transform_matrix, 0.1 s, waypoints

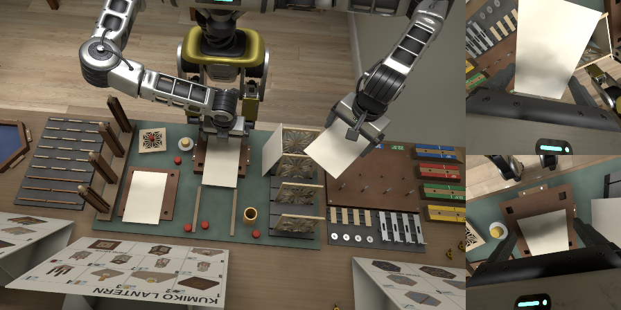R 349 39 914, -13 0 -99, 3 100 0, 110. L 400 354 1058, 0 0 -100, -67 -74 0, 103. Base. Camera 822 78 1746, -45 -1 -89, -8 100 3
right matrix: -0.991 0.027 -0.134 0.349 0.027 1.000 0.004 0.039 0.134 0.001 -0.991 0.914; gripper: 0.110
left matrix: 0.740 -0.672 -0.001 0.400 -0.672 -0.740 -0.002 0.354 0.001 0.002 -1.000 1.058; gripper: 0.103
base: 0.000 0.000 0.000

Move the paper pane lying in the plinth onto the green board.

right matrix: -0.991 0.027 -0.134 0.349 0.027 1.000 0.004 0.039 0.135 0.000 -0.991 0.910
left matrix: 0.741 -0.671 -0.012 0.400 -0.671 -0.741 -0.013 0.354 0.000 0.017 -1.000 1.058; gripper: 0.092
